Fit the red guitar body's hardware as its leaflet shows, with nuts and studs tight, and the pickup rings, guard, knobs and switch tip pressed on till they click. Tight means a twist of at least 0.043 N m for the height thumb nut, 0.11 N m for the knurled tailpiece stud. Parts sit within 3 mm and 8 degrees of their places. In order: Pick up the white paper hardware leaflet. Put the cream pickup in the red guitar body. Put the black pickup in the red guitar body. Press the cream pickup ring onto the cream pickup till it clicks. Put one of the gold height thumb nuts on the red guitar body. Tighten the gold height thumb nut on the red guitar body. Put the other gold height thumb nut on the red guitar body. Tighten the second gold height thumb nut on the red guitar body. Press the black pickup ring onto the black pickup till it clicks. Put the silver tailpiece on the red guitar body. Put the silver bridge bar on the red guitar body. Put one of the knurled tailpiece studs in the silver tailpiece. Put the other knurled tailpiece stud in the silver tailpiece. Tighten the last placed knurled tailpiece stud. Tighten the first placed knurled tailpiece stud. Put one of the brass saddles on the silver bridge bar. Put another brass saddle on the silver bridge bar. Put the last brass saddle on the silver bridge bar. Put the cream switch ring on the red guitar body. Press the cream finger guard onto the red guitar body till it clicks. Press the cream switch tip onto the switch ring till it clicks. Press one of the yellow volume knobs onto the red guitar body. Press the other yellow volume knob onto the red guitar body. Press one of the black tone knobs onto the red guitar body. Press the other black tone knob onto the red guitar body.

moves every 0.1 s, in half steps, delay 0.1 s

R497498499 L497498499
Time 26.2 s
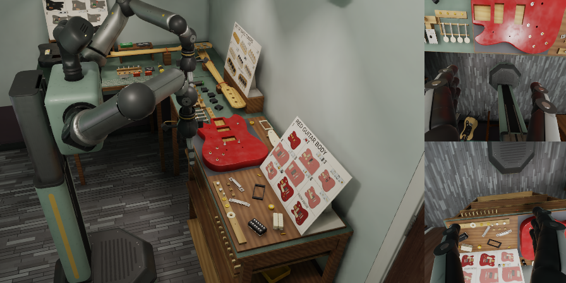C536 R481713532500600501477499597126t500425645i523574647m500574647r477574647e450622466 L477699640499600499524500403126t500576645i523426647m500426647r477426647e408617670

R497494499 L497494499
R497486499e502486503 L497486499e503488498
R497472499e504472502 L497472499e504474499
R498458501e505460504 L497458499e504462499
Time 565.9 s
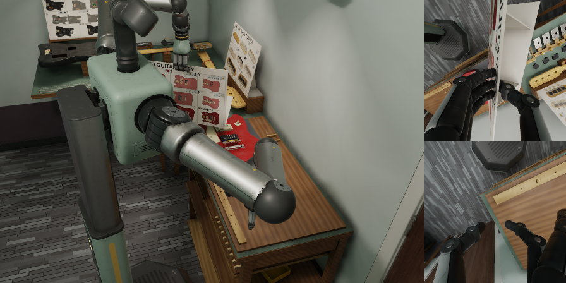C536 R537743467500600500513500599034t500473645i523602629m500525647r477602630e532651399 L475681642502600507532493595000t500509644i523494646m500494646r477494645e400602639

B491478460
B495487477
B499493489
B501493488
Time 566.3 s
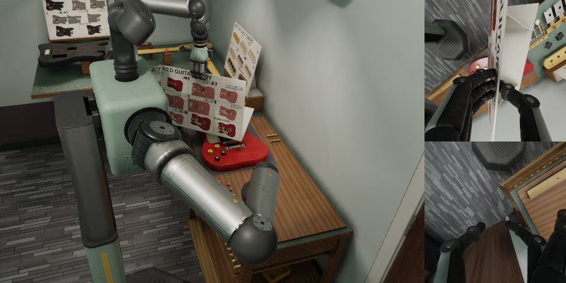C536 R532743443500600500525500597034t500473645i523602629m500525647r477602630e520651376 L492680624503600507543493590000t500509644i523494646m500494646r477494645e418601630

B503485475
B504475459
B504466446
Lr500513494 B504460437
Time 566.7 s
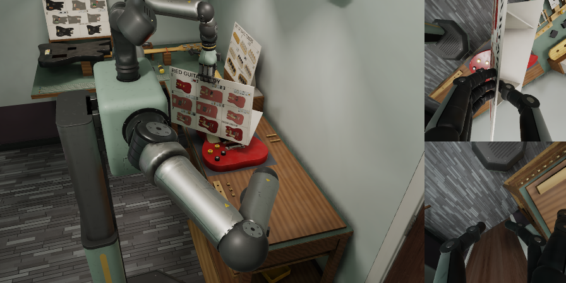C536 R531742434500600499532501595034t500473645i523602629m500525647r477602630e515651364 L504682618504600505549494587000t500509644i523494646m500494646r477494645e431601625

B505457432
B505455429
B505459435
B504464442
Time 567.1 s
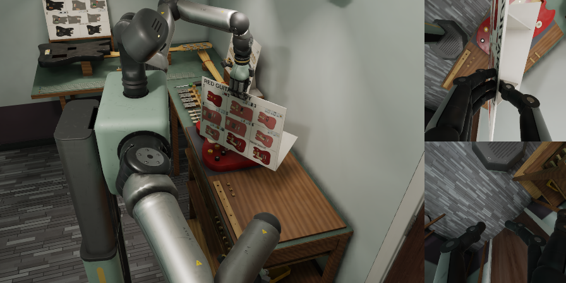C536 R525743394500600500550500587034t500473645i523602629m500525647r477602630e495651332 L536681579504600505566493575000t500509644i523494646m500494646r477494645e465601605

B504470450
B503480466
B502488480
hold
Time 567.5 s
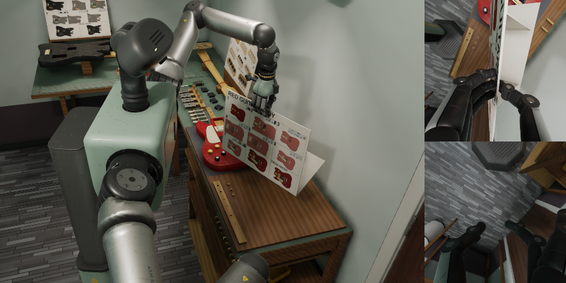C536 R516743368500600500562500578034t500473645i523602629m500525647r477602630e477651312 L554681550505600505576493565000t500509644i523494646m500494646r477494645e488602586

hold
hold
hold
hold
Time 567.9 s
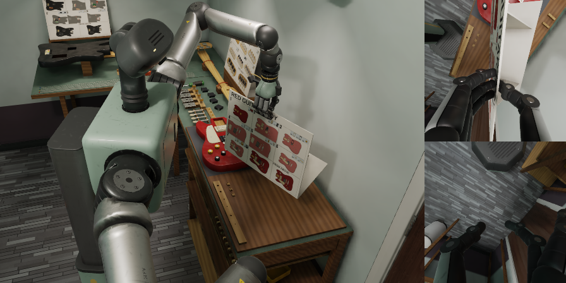C536 R515743368500600500563500578034t500473645i523602629m500525647r477602630e475651311 L555681550505600504577493564000t500509644i523494646m500494646r477494645e489602585

hold
L522500483500510500500
L550504474499522503500
L571504463498534504500
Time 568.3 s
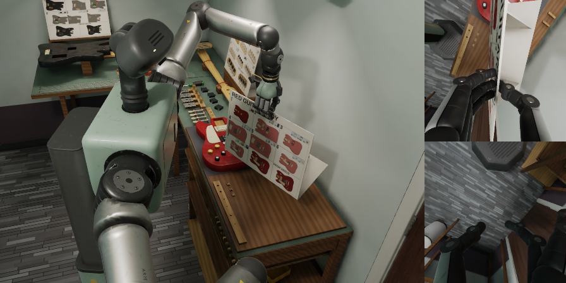C536 R515743367500600500563500578034t500473645i523602629m500525647r477602630e475651311 L555681549505600504577493563000t500509644i523494646m500494646r477494645e491600583

L585502451496542505500
L584506445497542507500e580472421
L575518446498538504500e580494429
L544546464498524501500e562528467
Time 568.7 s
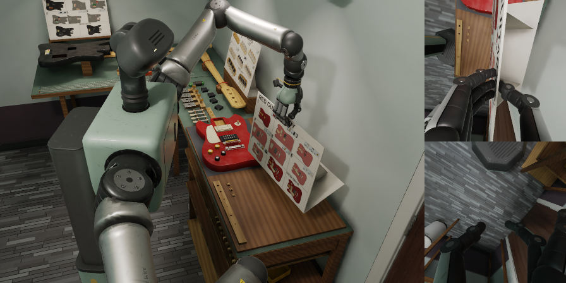C536 R515743368500600500563500578034t500473645i523602629m500525647r477602630e475651311 L572683540502600501591498541000t500509644i523494646m500494646r477494645e507594569

L517572486e542550499
L501572502e528554513
L496552505e517540511
L497524502
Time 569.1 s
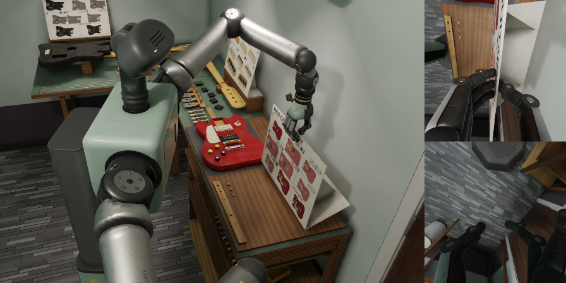C536 R515743367500600500563500578034t500473645i523602629m500525647r477602630e475651311 L581695533499600500596501527000t500509644i523494645m500494646r477494645e517602566

hold
hold
hold
hold
